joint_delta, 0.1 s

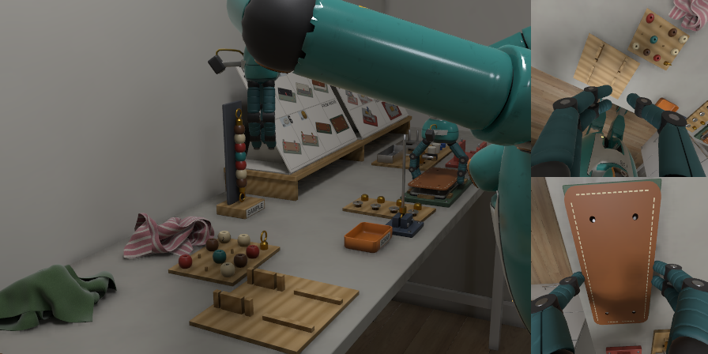R joints 59 103 -67 96 103 -64 8, 392 -540 43, 1 1 -100, 100 -2 1, 93, tips 0 -58 145, 12 53 147, -12 53 147. L joints 114 60 -73 94 -72 98 -5, 486 152 273, 0 0 -100, 42 -91 0, 20, tips 0 19 145, 12 -18 146, -12 -18 147. Torso joints 455. Base. Camera -17 1016 484, 49 -83 -27, -87 -50 -3

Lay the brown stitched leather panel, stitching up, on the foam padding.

R495496498499497506501485t500506501i500495500m500495500 L500500500500500500500501t500500501i500500500m500499500
